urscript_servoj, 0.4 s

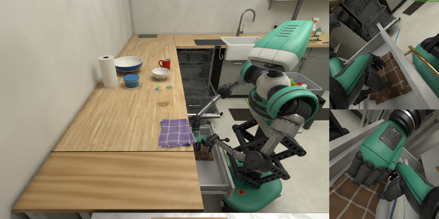R joints 39 32 -61 79 78 -51 -67, 418 -61 545, -1 0 -100, -2 100 0, 48, tips 15 16 124, 21 78 125, 4 79 125, -13 78 121, -27 81 109. L joints 40 27 -77 90 56 -41 -36, 334 -51 545, 0 0 -100, -2 100 0, 49, tips 15 -15 125, 21 -79 126, 4 -79 125, -13 -78 122, -28 -81 109. Torso joints 184. Base. Camera 634 891 1557, 3 -82 -57, -100 -3 -1
servoj([0.6768, 0.5537, -1.0689, 1.3799, 1.3599, -0.8906, -1.1767]) # right
rq_move(128) # right
set_thumb([0.015, 0.016, 0.124]) # right
set_index([0.021, 0.078, 0.125]) # right
set_middle([0.004, 0.079, 0.125]) # right
set_ring([-0.013, 0.078, 0.121]) # right
set_little([-0.027, 0.081, 0.109]) # right
servoj([0.6895, 0.4651, -1.3478, 1.5675, 0.9767, -0.7108, -0.6224]) # left
rq_move(124) # left
set_thumb([0.015, -0.015, 0.125]) # left
set_index([0.021, -0.079, 0.126]) # left
set_middle([0.004, -0.079, 0.125]) # left
set_ring([-0.013, -0.078, 0.122]) # left
set_little([-0.028, -0.081, 0.109]) # left
set_torso([0.184])
set_base([0.000, 0.000, 0.0000])

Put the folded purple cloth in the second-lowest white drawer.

servoj([0.7144, 0.6621, -1.0366, 1.6293, 1.3241, -0.9874, -0.9880]) # right
set_thumb([0.014, 0.016, 0.124]) # right
set_index([0.021, 0.079, 0.125]) # right
set_middle([0.004, 0.079, 0.126]) # right
set_ring([-0.013, 0.079, 0.121]) # right
set_little([-0.027, 0.080, 0.109]) # right
servoj([0.7336, 0.6770, -1.2815, 1.8624, 1.0361, -0.8370, -0.5576]) # left
rq_move(126) # left
set_thumb([0.015, -0.016, 0.125]) # left
set_index([0.021, -0.078, 0.126]) # left
set_middle([0.004, -0.078, 0.125]) # left
set_ring([-0.012, -0.078, 0.121]) # left
set_little([-0.028, -0.080, 0.109]) # left
set_base([0.000, 0.000, -0.0001])
